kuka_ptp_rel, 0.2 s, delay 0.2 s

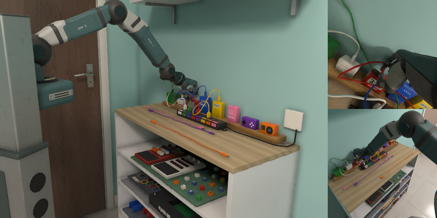R joints 31 58 81 -16 7, 708 -366 81, 32 -11 -94, 76 -56 33, 1, tips 16 35 107, 19 57 109, 7 45 62. Torso joints 712. Base. Camera -671 -816 376, 89 39 -24, 41 -91 1

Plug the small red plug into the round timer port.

PTP_REL {A1 0.00, A2 -0.31, A3 0.00, A4 1.36, A5 0.76}
GRIP(0.0)
